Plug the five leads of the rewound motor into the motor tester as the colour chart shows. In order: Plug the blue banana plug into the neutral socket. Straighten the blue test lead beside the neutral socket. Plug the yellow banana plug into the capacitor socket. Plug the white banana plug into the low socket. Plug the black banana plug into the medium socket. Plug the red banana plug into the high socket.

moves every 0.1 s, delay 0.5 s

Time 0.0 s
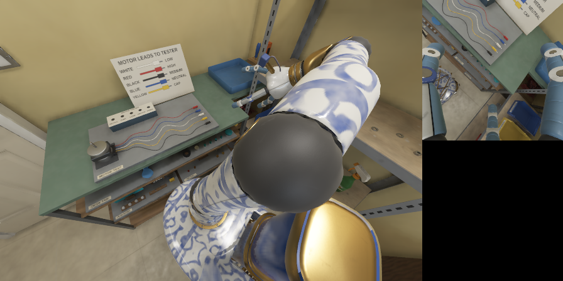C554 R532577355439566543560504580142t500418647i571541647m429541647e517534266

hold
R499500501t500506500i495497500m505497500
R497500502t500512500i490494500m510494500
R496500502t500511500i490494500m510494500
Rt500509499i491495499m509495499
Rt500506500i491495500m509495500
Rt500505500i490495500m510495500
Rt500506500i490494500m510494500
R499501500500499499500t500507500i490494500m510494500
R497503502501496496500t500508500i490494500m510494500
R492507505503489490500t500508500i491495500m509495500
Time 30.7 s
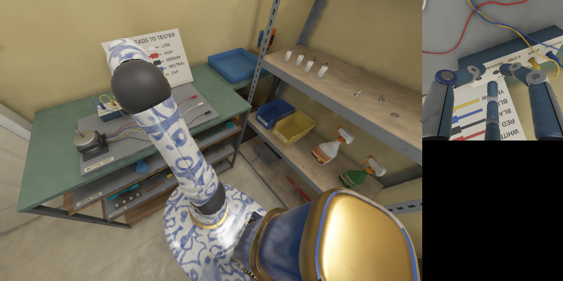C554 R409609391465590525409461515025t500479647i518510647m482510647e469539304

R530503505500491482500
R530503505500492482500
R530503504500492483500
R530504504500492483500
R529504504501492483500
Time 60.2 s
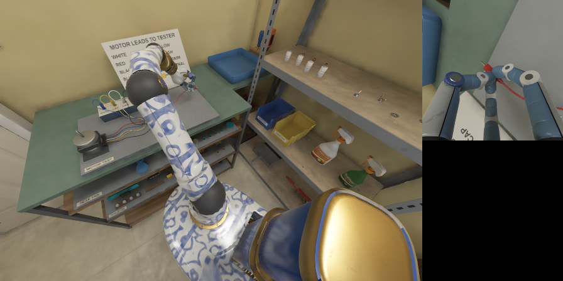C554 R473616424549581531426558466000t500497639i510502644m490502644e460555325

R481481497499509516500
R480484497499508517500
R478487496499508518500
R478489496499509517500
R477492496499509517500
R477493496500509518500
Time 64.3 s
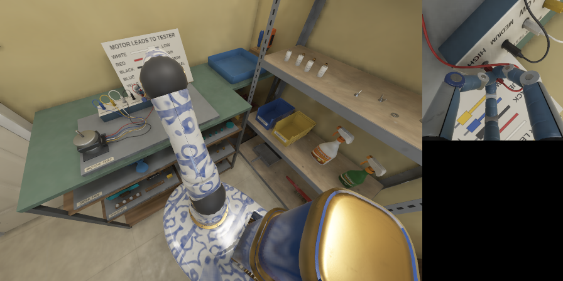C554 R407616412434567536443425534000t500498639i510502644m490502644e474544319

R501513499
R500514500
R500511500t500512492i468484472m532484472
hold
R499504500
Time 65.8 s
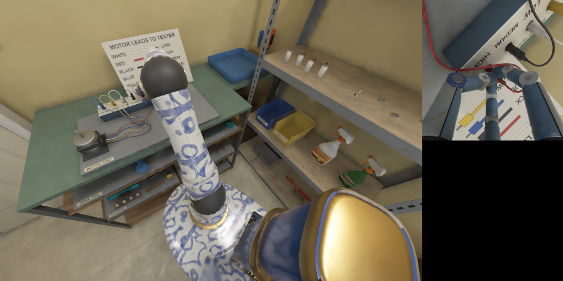C554 R407618411435567535443426535000t500500639i510502645m490503645e474544319

R500498500t500481507i508509502m492508502
R500496500i509509503m491509503
Rt500495502i507507502m493507502
Ri502502501m498502501
Ri500499500m500499500
hold
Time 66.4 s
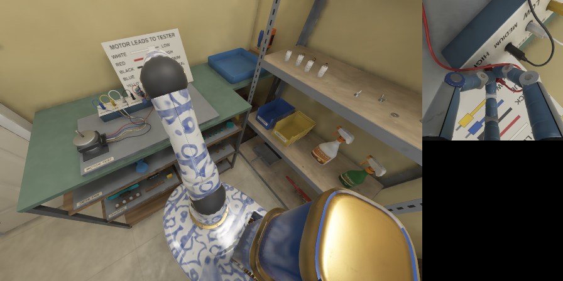C554 R407618411435567535443426535003t500494641i511502644m489503644e474544319

R502498499i499499500
R511489494
R520478489t500496500i502502500m498501500
R525473485t500491500i507504500m493504500
R525472482t500488500i510506500m490506500
R525471480
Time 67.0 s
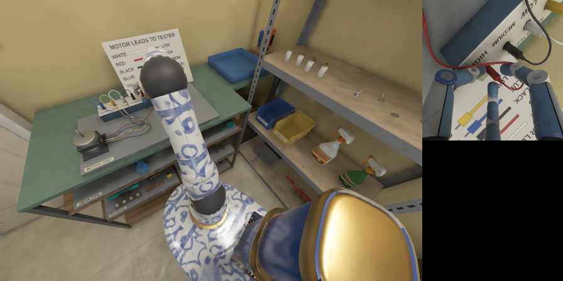C554 R407617411435567535443426535026t500480646i519510647m481511647e474544318

R525469477
R524468475
R524468474
R525468474
R523470476
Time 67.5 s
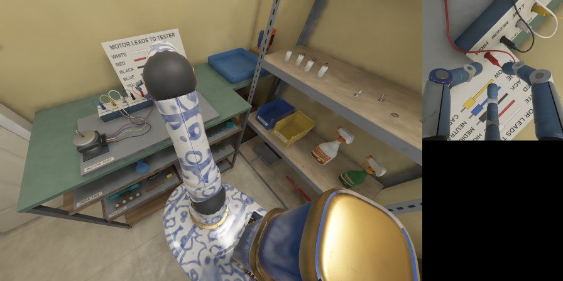C554 R417606405435567536443425535039t500472646i523514647m476513647e481538309

R514482485
R505494495
hold
hold
hold
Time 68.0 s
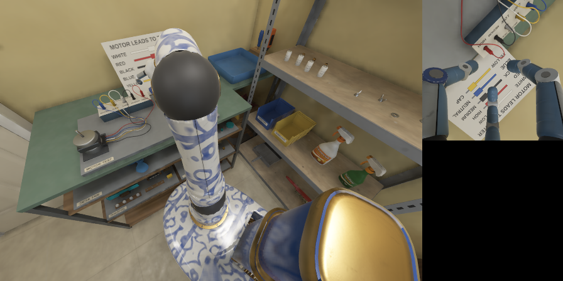C554 R431589392435567536443425535050t500467646i528516647m471516647e492532292

hold
hold
hold
hold
hold
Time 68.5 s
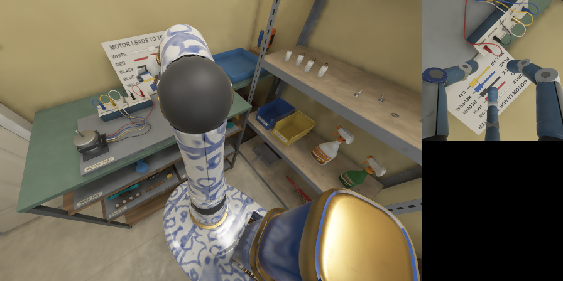C554 R434584388435567535443426535050t500467646i528517647m471516647e495531288

hold
hold
hold
hold
hold
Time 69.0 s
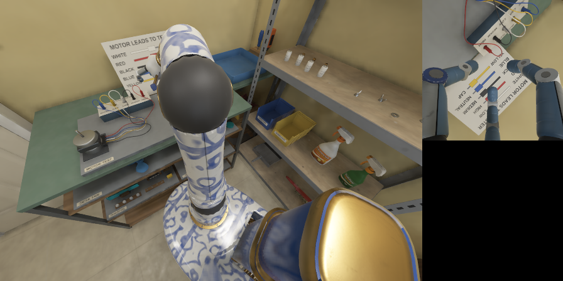C554 R434584388435567535443426535050t500467646i528517647m471516647e495531288

hold
hold
hold
hold
hold
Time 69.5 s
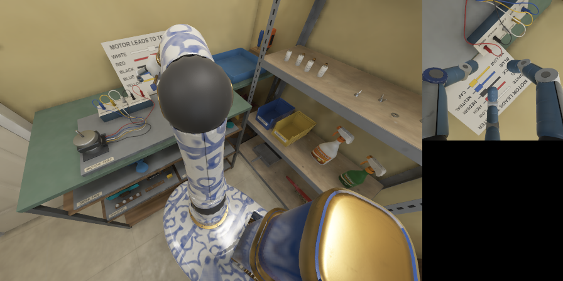C554 R434584388435567535443426535050t500467646i528517647m471516647e495531288

done
